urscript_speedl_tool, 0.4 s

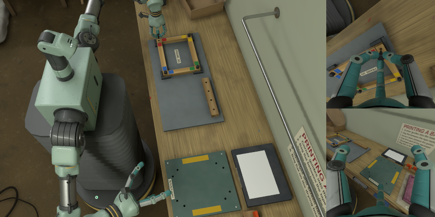R -101 1061 322, 74 25 62, 52 38 -77, 142, tips 0 -82 147, 71 41 147, -71 41 147. L -107 1270 1237, 0 100 0, -16 0 99, 10, tips 0 14 145, 11 -6 146, -11 -7 146. Base. Camera 1347, -5 86 51, 100 6 0

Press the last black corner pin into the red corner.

speedl(in_tool([0.000, 0.000, 0.000, 0.00, 0.00, 0.00]), a=5) # right
rq_move(0) # right
set_thumb([0.000, 0.000, 0.000]) # right
set_index([0.000, 0.000, 0.000]) # right
set_middle([0.000, 0.000, 0.000]) # right
speedl(in_tool([0.000, 0.000, 0.035, 0.00, 0.00, 0.00]), a=5) # left
rq_move(219) # left
set_thumb([0.000, 0.000, 0.000]) # left
set_index([0.000, 0.000, 0.000]) # left
set_middle([0.000, 0.000, 0.000]) # left
set_base([0.000, 0.000, 0.000])
